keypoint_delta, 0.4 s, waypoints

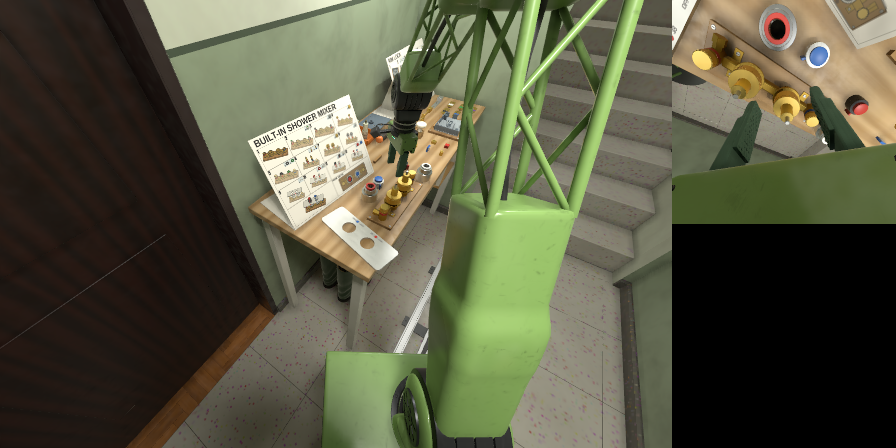R 196 513 692, 0 100 0, -23 0 97, 64. Camera 641, 0 76 66, 100 0 0

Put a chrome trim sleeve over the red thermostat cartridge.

R465513496546501528455501472
